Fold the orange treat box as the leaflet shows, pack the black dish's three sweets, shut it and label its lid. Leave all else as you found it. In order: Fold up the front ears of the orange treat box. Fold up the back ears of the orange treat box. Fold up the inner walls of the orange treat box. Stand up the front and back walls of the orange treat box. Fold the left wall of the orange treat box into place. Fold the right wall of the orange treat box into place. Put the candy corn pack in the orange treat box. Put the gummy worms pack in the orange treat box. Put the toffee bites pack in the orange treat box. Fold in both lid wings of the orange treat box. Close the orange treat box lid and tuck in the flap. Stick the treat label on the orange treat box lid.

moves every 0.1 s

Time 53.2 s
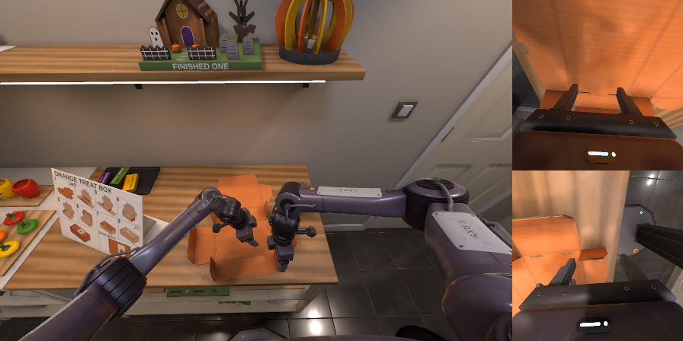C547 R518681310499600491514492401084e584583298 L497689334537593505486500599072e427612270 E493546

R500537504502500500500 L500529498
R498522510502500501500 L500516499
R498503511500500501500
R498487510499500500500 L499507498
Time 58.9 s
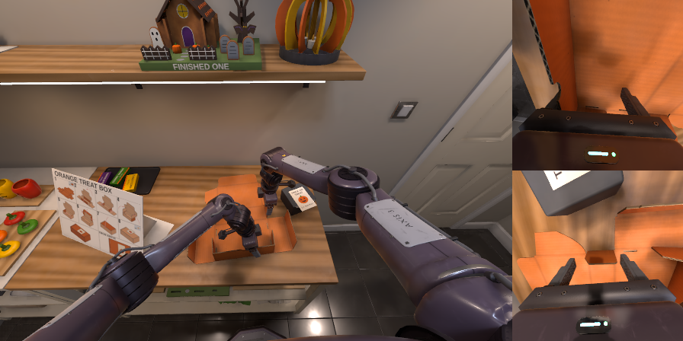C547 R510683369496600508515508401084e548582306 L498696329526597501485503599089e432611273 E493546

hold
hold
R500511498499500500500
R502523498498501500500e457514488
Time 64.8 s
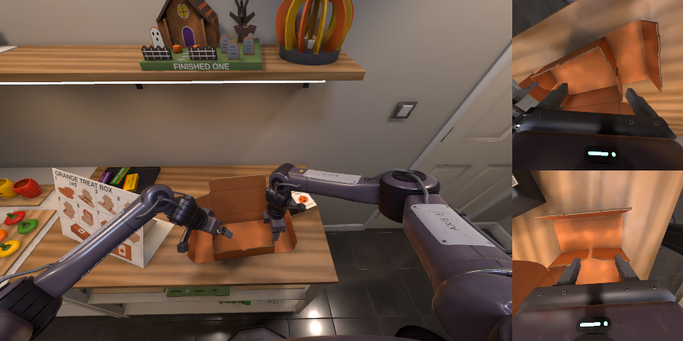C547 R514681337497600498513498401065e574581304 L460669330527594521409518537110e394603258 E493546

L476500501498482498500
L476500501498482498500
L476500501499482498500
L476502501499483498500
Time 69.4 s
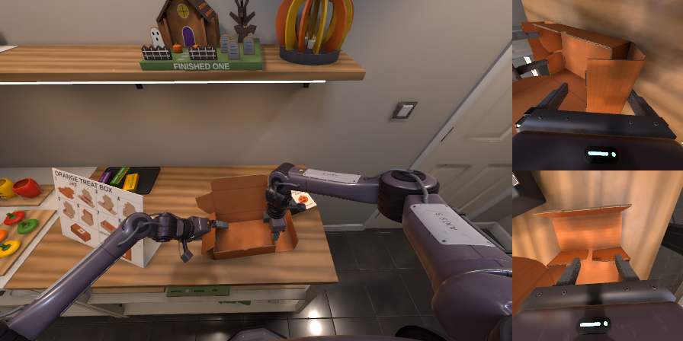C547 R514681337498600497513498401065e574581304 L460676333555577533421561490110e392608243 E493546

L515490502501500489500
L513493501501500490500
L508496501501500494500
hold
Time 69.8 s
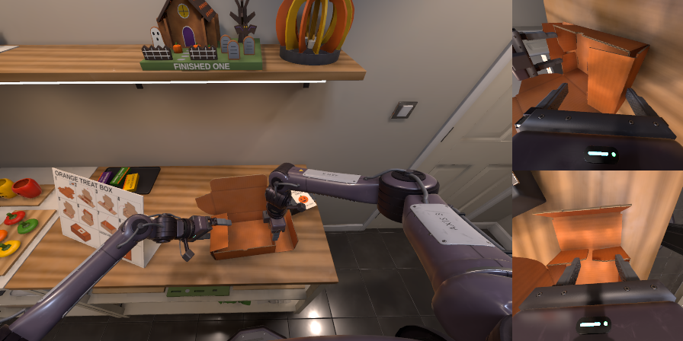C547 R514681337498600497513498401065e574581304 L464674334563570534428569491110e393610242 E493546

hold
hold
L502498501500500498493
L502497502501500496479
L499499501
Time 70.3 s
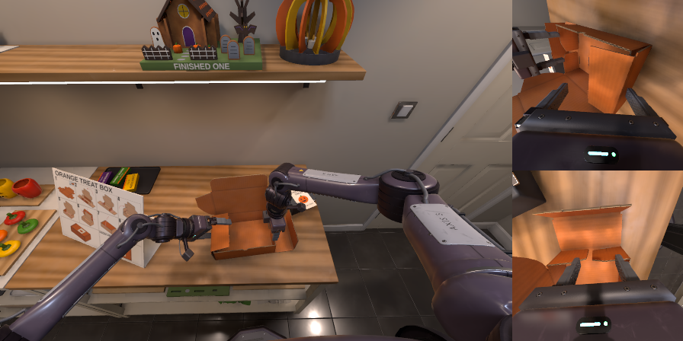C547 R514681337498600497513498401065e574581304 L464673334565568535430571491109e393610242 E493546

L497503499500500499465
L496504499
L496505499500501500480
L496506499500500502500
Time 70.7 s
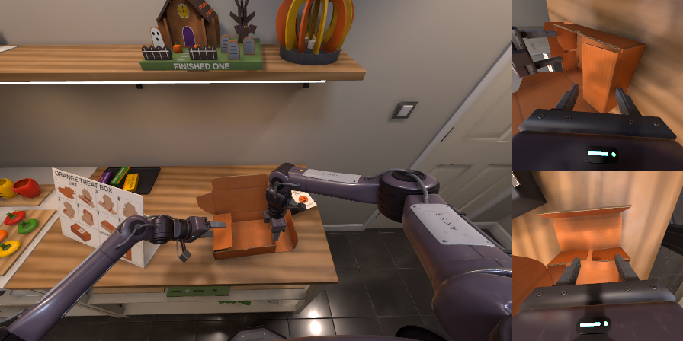C547 R515681337498600497513498401065e574581304 L461675334565568534430571491062e393609242 E493546

L498505500500500504492
L499507499499500508500
L501507500498500512500
L503508500498500514500
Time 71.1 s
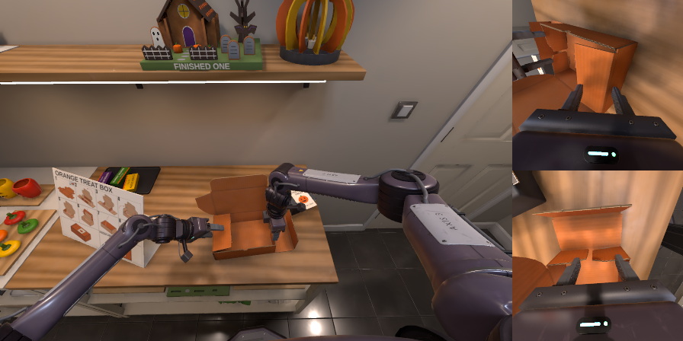C547 R514681337498600497513498401065e574581304 L460678334557575533423563490054e393609243 E493546

L503509500498500515500
L503510501500499516500
L502510503503497517494
L501509504504497516500
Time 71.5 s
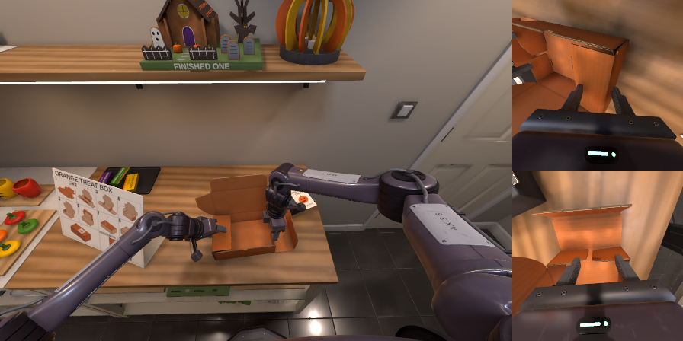C547 R514681337498600497513498401065e574581304 L461682335537586535410543489054e396610247 E493546

L500509505505497516491
L500509506506497516500
L501509506507498515495
L500509506509498515496
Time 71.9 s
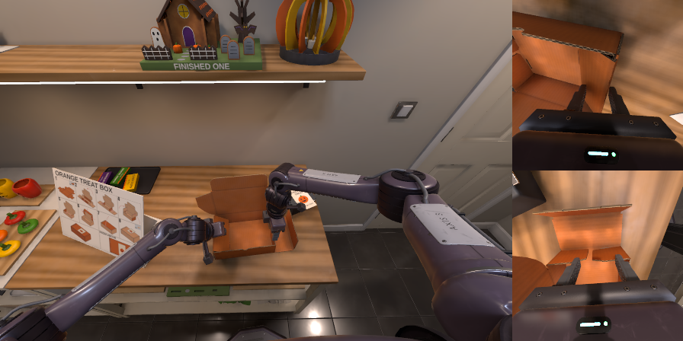C547 R514681337497600497513498401065e574581304 L460686337514589543403521488041e399612249 E493546

L501509506509498514500e504498510
L501510506509499514500
L499510506509499513489
L497507503506500508500
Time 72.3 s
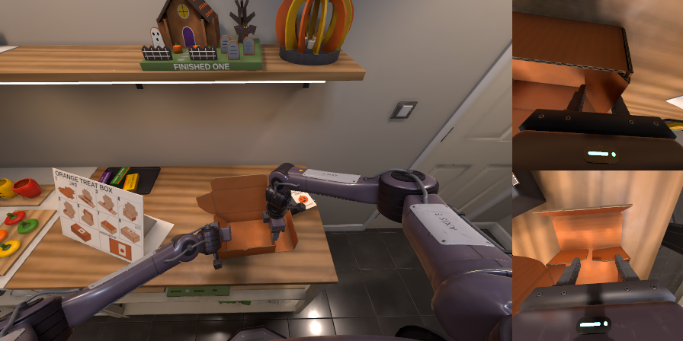C547 R514681337497600497513498401066e573581304 L460690340494583555401502487042e400611254 E493546

L495503501502500502474
L493501499
L494501499500500500490
L496502499500500501490
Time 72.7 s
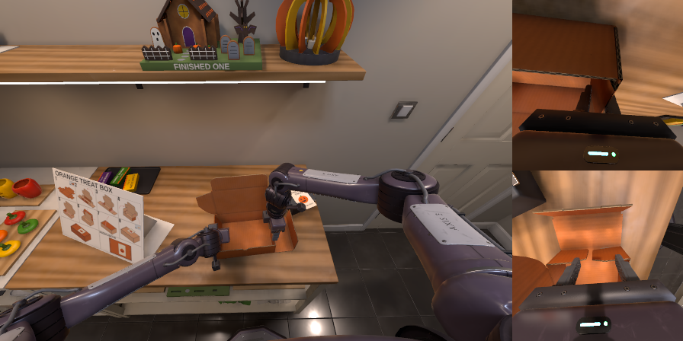C547 R514681337497600497513498401065e574581304 L458690340494582557401501488022e399610254 E493546

L495502499500499501490
L495502499500499501490
L496502499500499501477
hold
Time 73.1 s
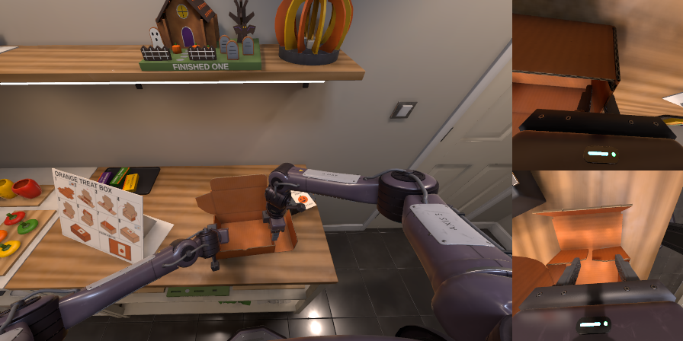C547 R514681337497600497513498401065e573581304 L457690340494582557401501488019e398610253 E493546

hold
hold
hold
hold
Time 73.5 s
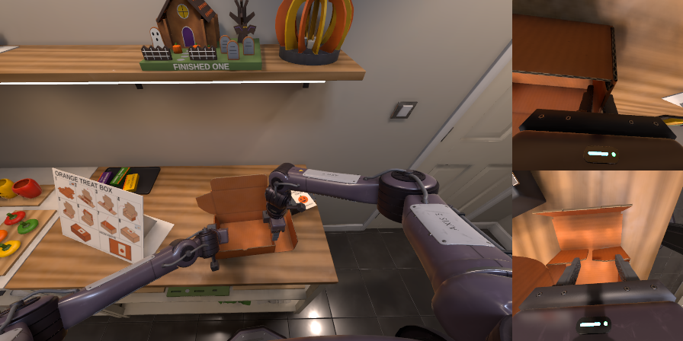C547 R514681337497600497513498401065e573581304 L457691340494582557401501488015e398610253 E493546

hold
hold
hold
hold
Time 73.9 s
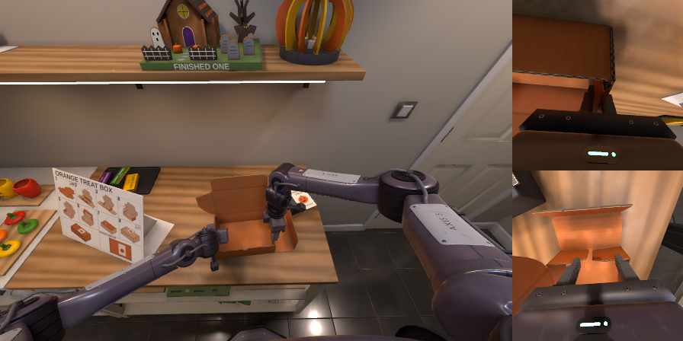C547 R514681337497600497513498401065e573581304 L457691339494582557401501488012e398610253 E493546

hold
L505505500500499501522
L509508501500499502521
R502508498500500500500 L507510501499500507500
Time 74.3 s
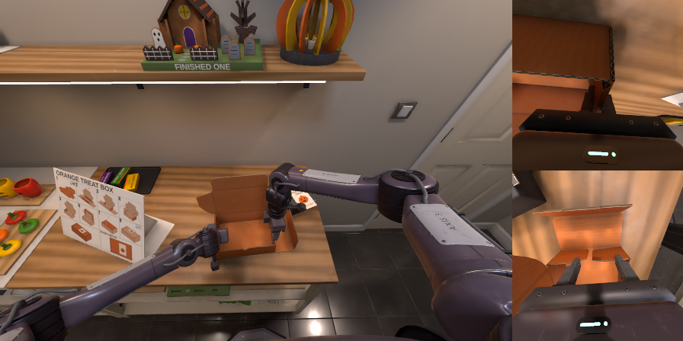C546 R515681338498600497513498401065e574581305 L458691340493582557401500488011e400610254 E493546

L503511500499500511495
L501511499499499511495
L500511499499498509494
L500511499499499506494
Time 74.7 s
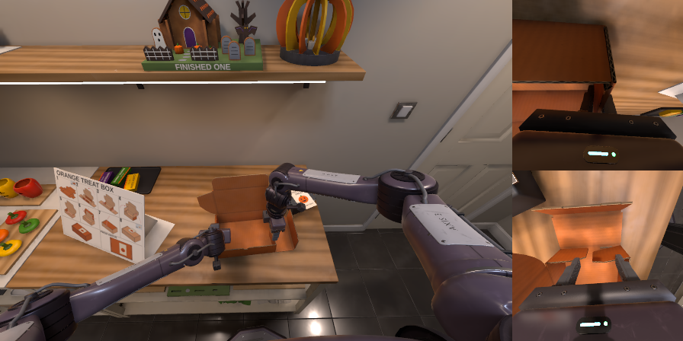C546 R514681338497600497513498401066e574581305 L457691341485581556401490488013e402610257 E493546

L501511499499499504494
L502510499499498499493
L503510499500498494500
L504509499501499492500
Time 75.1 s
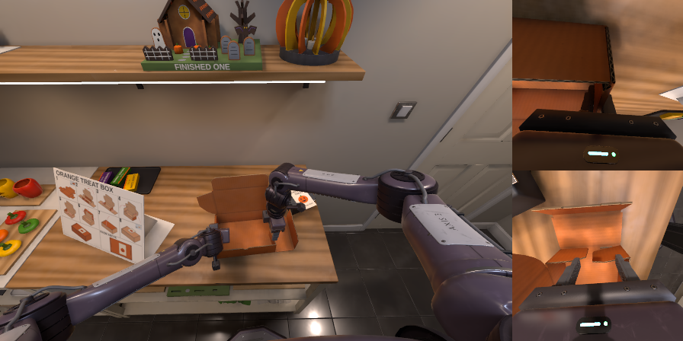C546 R514681338497600497513498401066e573581305 L457691341488582557401494488011e400610255 E493546

L504508499501499492495
L502508499500499491495
L501507499500499491495e495499495
L500508499500500496495
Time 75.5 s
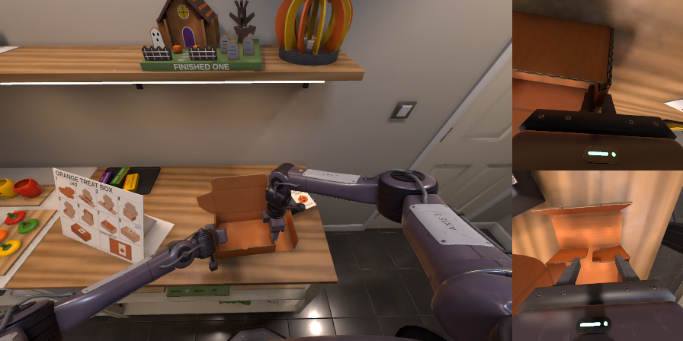C546 R514681338497600497513498401066e573581305 L457691341498581558401507488011e397610252 E493546

L499508499499500503494
L499508499498500505494
L500508499498500504495
L500508499499500502495
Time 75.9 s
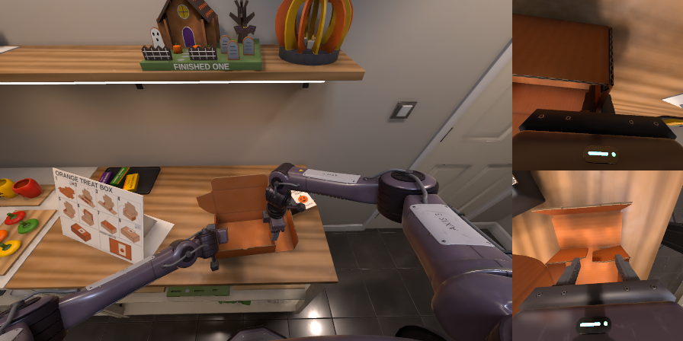C546 R514681337497600497513498401066e573581305 L457691340493581558401501487009e399610254 E493546

L500508498499500501500
hold
hold
L500508498499499500506
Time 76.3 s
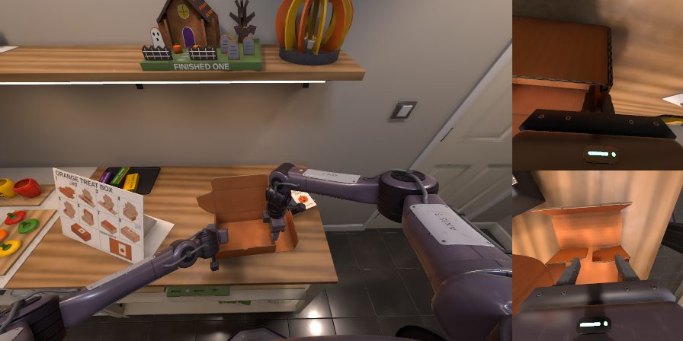C547 R514681337497600497513498401066e573581305 L457691340493581558401500488008e399610254 E493546

L500510498
L500515497
L500523495
L501530491498499501506
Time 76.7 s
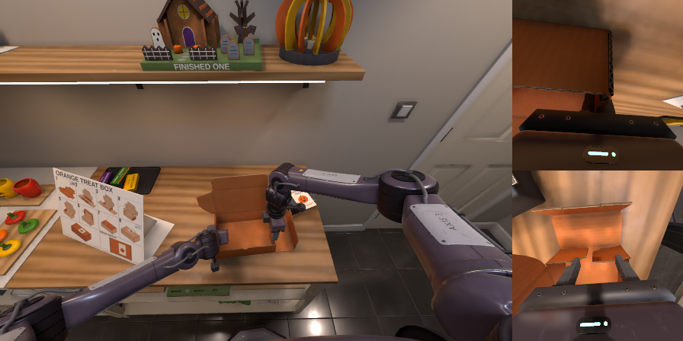C546 R514681338497600497513498401066e573581305 L457693341493581558401501488010e399610254 E493546

L501536487
L501534488
L500529490503501502500
L500518494503501503506
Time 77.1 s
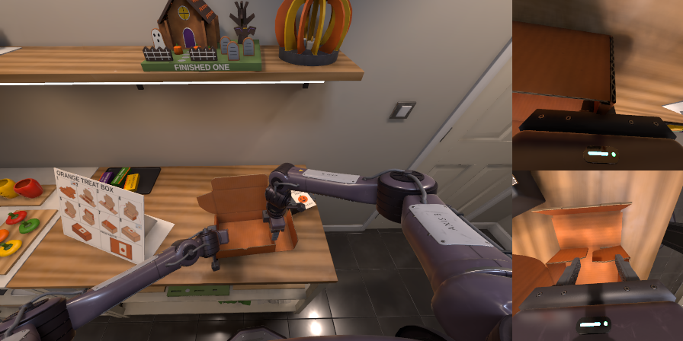C546 R514681338497600497513498401065e573582306 L457695341494583555401502486010e401612254 E493546

L500507498e498496505
L500501500503501502500
L500498501
L500498501
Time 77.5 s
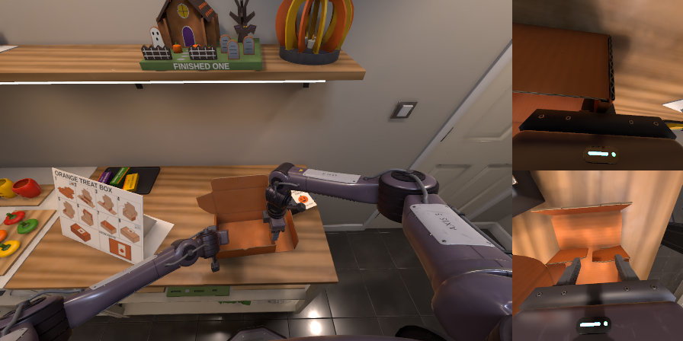C547 R514681337497600497513497401065e574581304 L457694339493584554401500487010e400611253 E493546

L500499501
hold
hold
L500500501502500501514
hold
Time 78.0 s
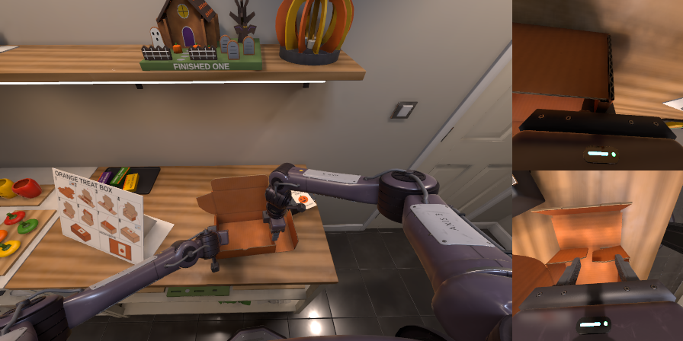C547 R514681337497600497513497401065e574581304 L457694339493583556401500488010e400611253 E493546

hold
L500500500
hold
hold
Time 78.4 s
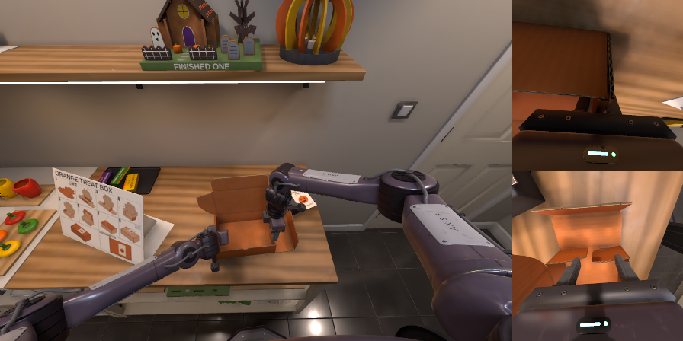C547 R514681337497600497513497401065e574581304 L457694339493582556401500488024e400610254 E493546

L499501500500500503500
L497499499499500508500
L497502499499500509500
L499509498500500505500
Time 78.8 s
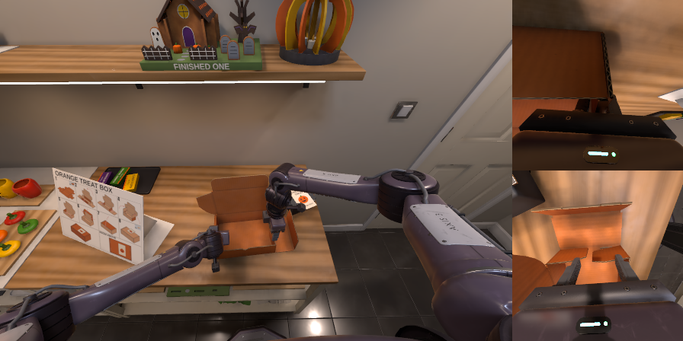C547 R514681337497600497513497401065e574581304 L456694339486582555401491488024e401610255 E493546

L500518495
L501527491
L501531489
hold
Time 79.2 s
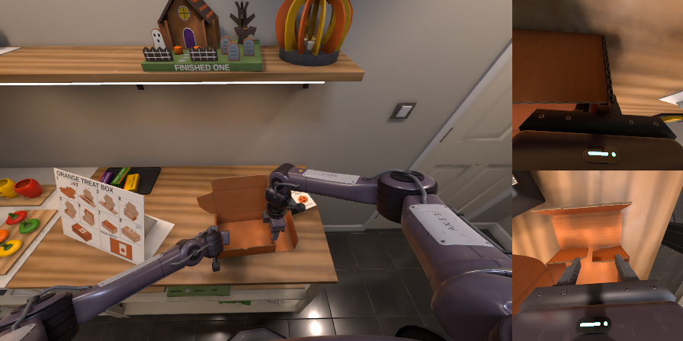C546 R514681338497600497513498401065e573582306 L456695340487583554401492488024e402612256 E493546

L500522493
L499510498503500504500
L499501501
L500496502
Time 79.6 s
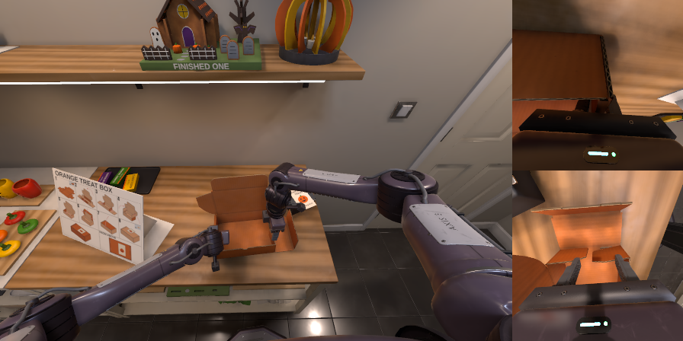C547 R514681337497600497513497401065e573581305 L455695339485584552401490488024e402612255 E493546

L501494502
Le497494507
hold
hold
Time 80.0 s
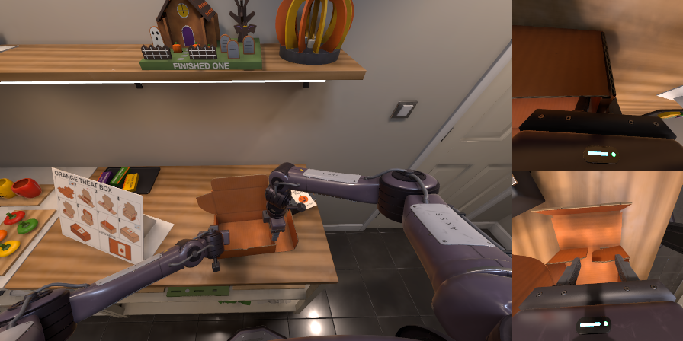C547 R514681337497600497513497401065e574581304 L455693339484582555401489487024e401610256 E493546

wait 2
L500500500
L500500499
hold
L500501499
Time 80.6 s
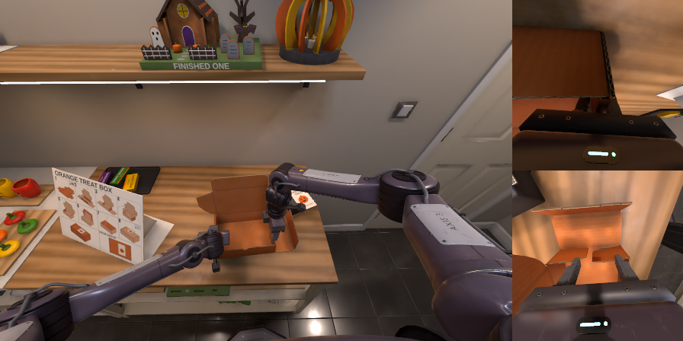C547 R514681337497600497513497401065e574581304 L455693339484581556401489487024e401610256 E493546

hold
hold
R504486497501500499540 L503501500501500494496
R506468495501501500540 L505501500501500489500
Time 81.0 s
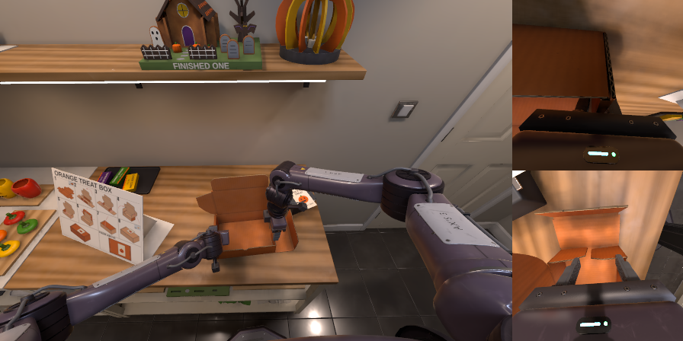C547 R515676335498600497512498401066e575580303 L456693339489582556401495487024e400610254 E493546

R507468495501505501540 L504501499501500492500
R510482494500511502540
R509493496499515503540 L501500499501500500496
R507498498499517504530
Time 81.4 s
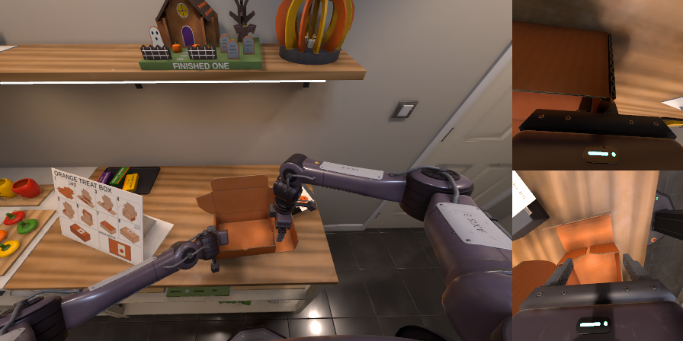C547 R519669334493600498495498400101e583577301 L456693339492582557401500487016e399610253 E493546

R506499498499517504500e512500494 L500500500500500500496
R507499499499517504500
R507498500500517504500 L500500499501500500497
R507499500500518504500 L500500499
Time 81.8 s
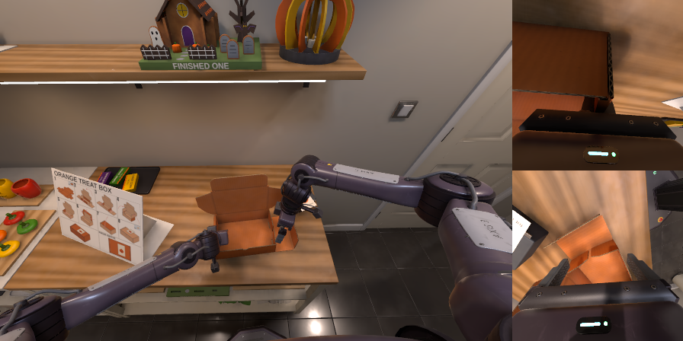C547 R521669334488599499472496404110e590577298 L457693339493582557401500487010e399610252 E493546

R507499501500518504500 L500500499500500500497
R507500502500518504500
R506500502499517504500
R506500503499517504500
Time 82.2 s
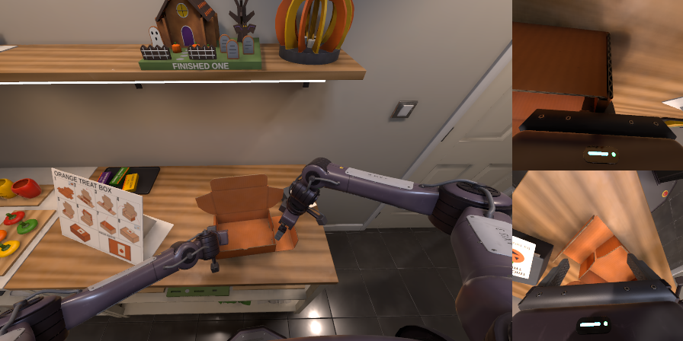C547 R524669336481598503445492417110e595579293 L456693339493582557401500487009e399610253 E493546

R505501503500517504500
R503501502500517504500
R502500503500518504500
R502500503500518504500
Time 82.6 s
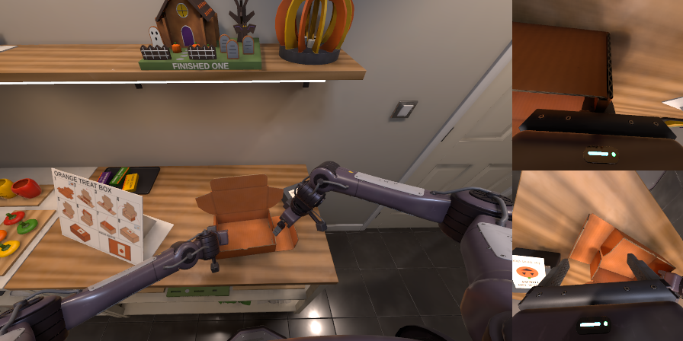C547 R526669337477597509425488435110e599580290 L456693339493582557401500487009e399610253 E493546

R503501503499517504500
R503501503499517504500
R503500504500518504500e505500495
R503500504500518504500
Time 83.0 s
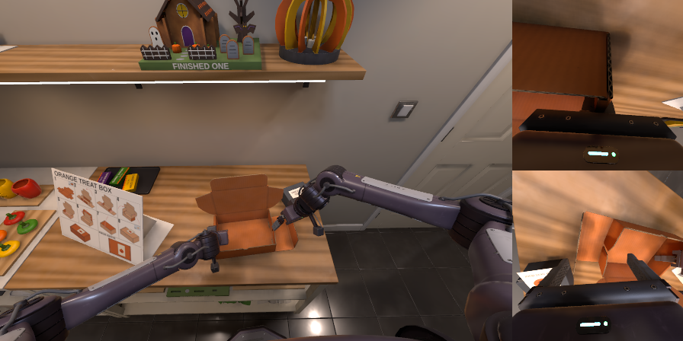C547 R527670339474595515411482457110e602581286 L456693339493582557401500487009e399610253 E493546

R503501504500517504500
R503501504500517504500
R503501504500517504500
R503501504499516503500
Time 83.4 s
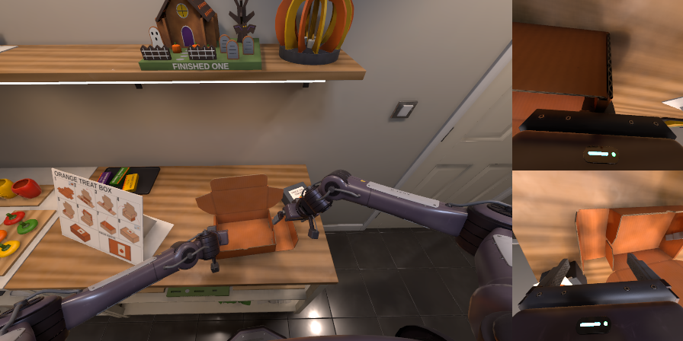C547 R529671341473594521404477482110e604583283 L456693339493582557401500487009e399610253 E493546

R502500502500510502500
hold
hold
R499499499500500500500
hold
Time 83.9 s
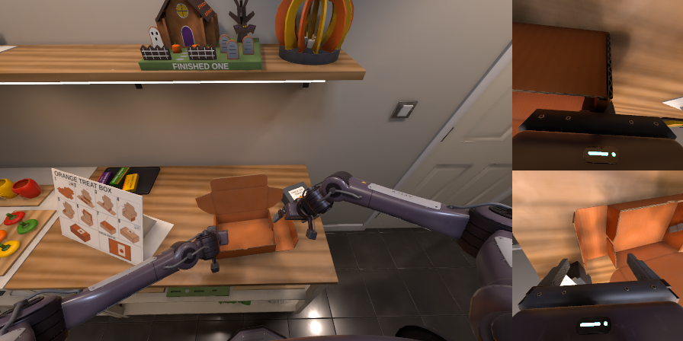C547 R529671342473594522404475488110e605583283 L456693339493582557401500487009e399610253 E493546

R498502500
R495516500
R491531500
R489538499
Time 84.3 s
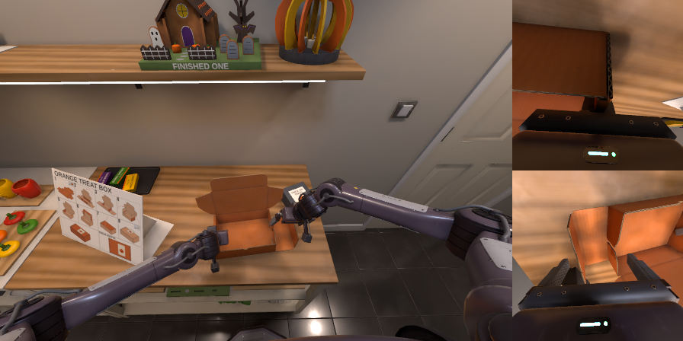C547 R526680343473594522404475488110e601587284 L456693339493582557401500487009e399610253 E493546

R490537499500500501500e483516505
R492533498e485513504
R493527498
R492516497
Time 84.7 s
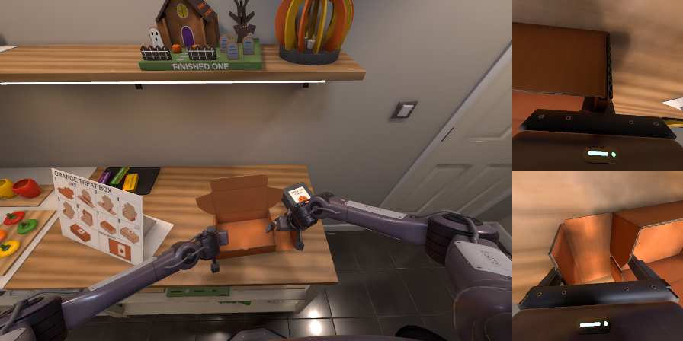C547 R523693342473594522404475488109e595593285 L456694339493582557401500487009e399610253 E493546

R492504498
R491503497500499502500
R491502497
R491500497
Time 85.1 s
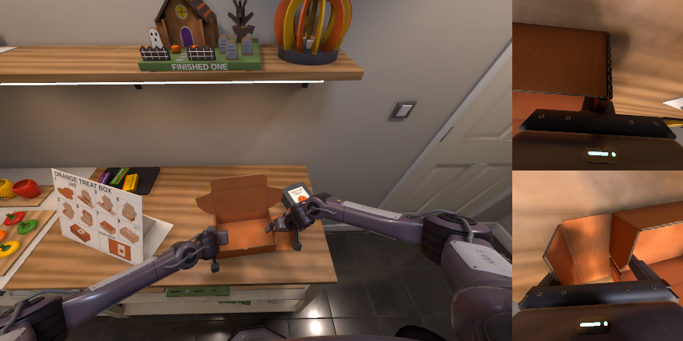C547 R522694343475594523403477488110e593594286 L456694339493582557401500487009e399610253 E493546

R491496497
R492489498499500505500
R494481498499500506500
R492474498499500507500
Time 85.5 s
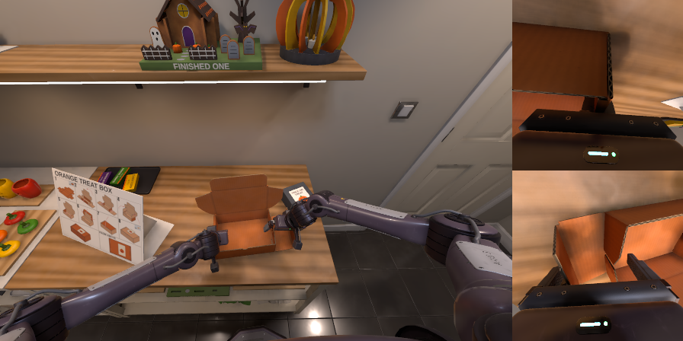C547 R521689342470593522405472488110e596593285 L456694339493582557401500487009e399610253 E493546

R490473498500500508500
R499487499500499505500
R510505500500499501500
R511519501500500499500
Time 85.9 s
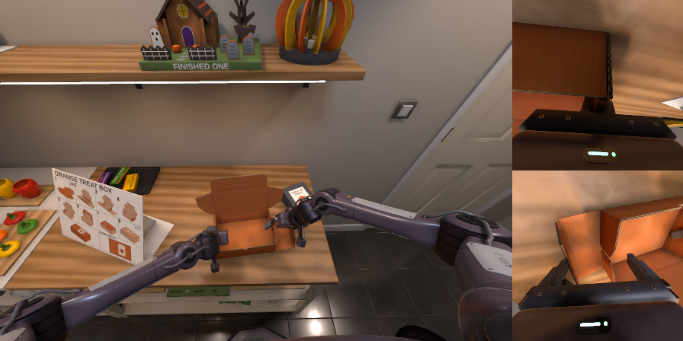C547 R521686342465591521406467487110e599591283 L456694339493582557401500487009e399610253 E493546

R505524499500500499500e491507503
R496514498500500500500
R491500498500500503500
R489489498499500508500
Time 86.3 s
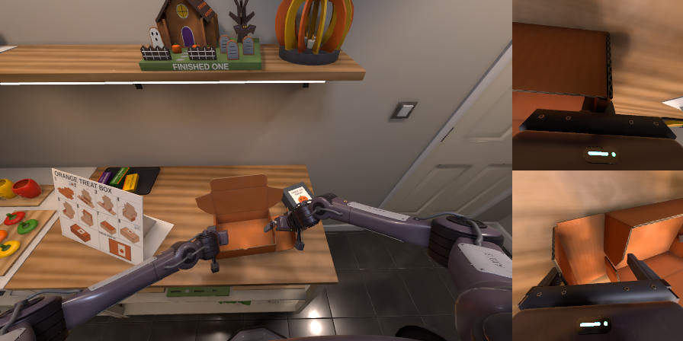C547 R521691342464591521407465488110e596593284 L456694339493582557401500487009e399610253 E493546

R490482498499500511500
R487477497499500512500
R483475496499500513500
R480476496498499513500
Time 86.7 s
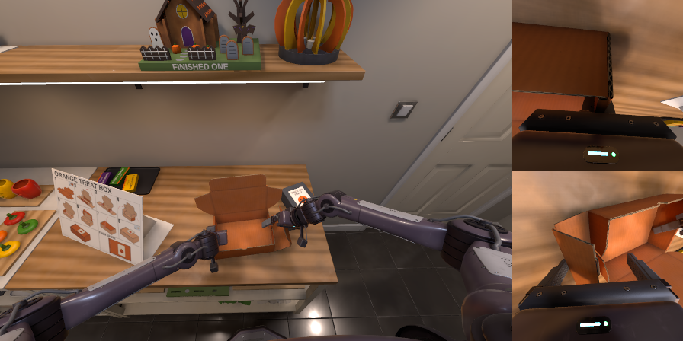C547 R516682341449584520414451489110e600592281 L455694339492582557401500487009e398610253 E493546

R481478497498499513500
R482481497498500513500
R483485496499500513500
R485489497499500512500
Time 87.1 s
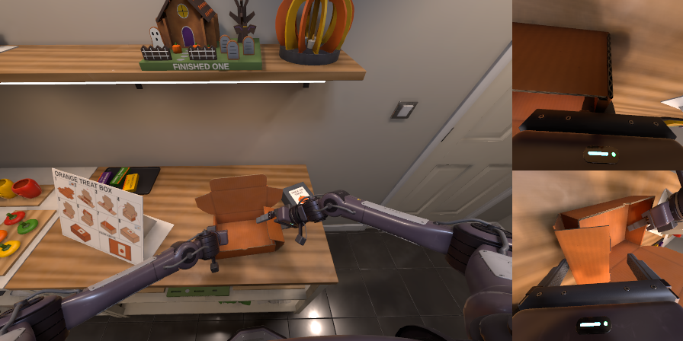C547 R510675341435574518424436490110e602592279 L456694339492582557401500487009e399610253 E493546

R489492497499500510500
R493496498499500506500
hold
hold
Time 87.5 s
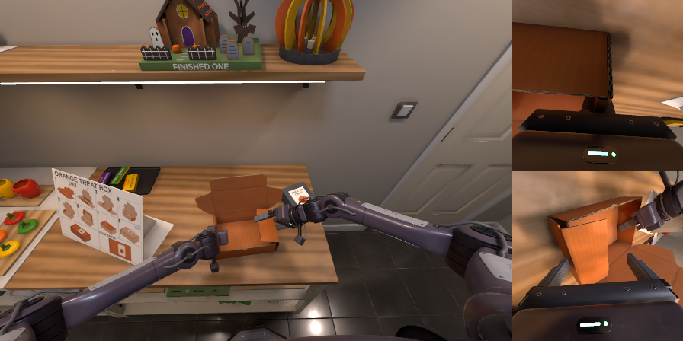C547 R507674340430570517429431491110e602593278 L456694339492582557401500487009e399610253 E493546

hold
R500498499500500502493
R501497500500500504479
R503499500e501498501
R504501500500500501467
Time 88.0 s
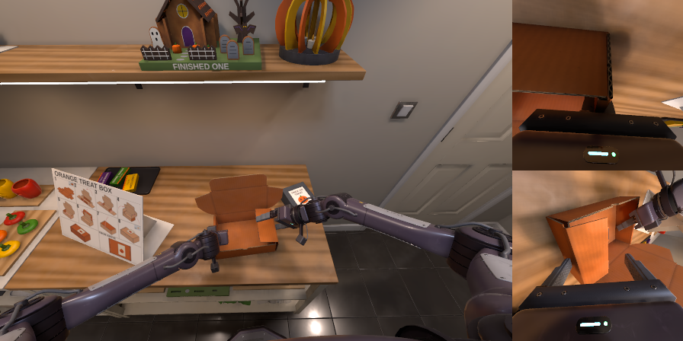C547 R508674340428567517431428491094e603592278 L456694339493582557401500487009e399610253 E493546

R504503500
R504505499500500500482
R504506499500500499500
R503505499501500496491
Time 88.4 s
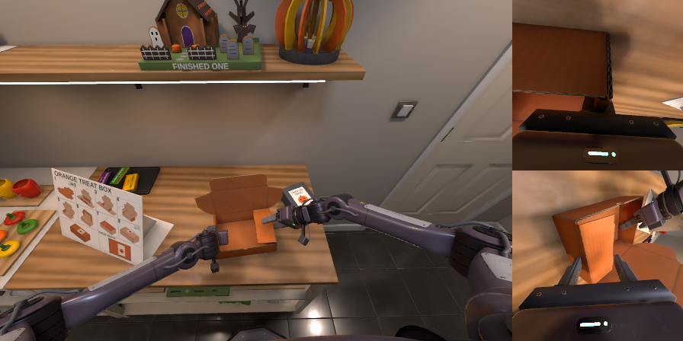C547 R510675341428568516431429491061e603592278 L456693339493582557401500487009e399610253 E493546

R502506499501500492500
R500507499502500488500
R499508499502500485500
R498509499502500484500
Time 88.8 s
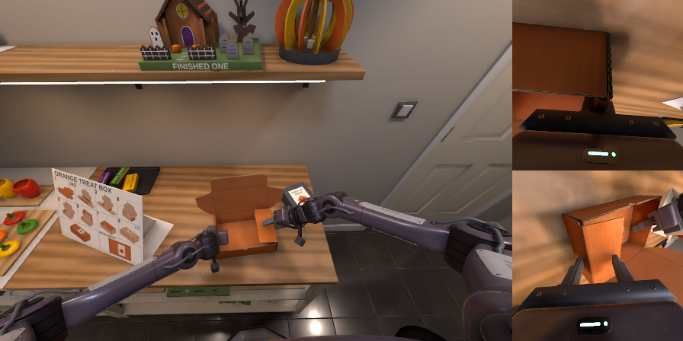C547 R511679341441578518419442490054e601592280 L456694339493582557401500487009e399610253 E493546

R497509500504502485500
R497509502507503485494
R499510503509503485500
R499509505509503486491
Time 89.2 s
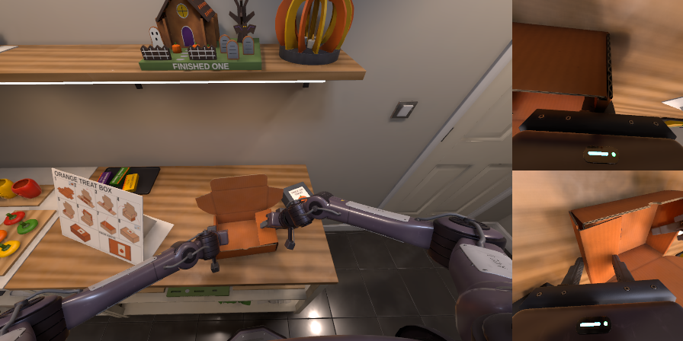C547 R510683342461588528408463488054e596594284 L457694339493582557401500487009e399610253 E493546

R499508505510502487500e486504509
R499507506511502488493
R499508505512502488500
R499509505513502488500
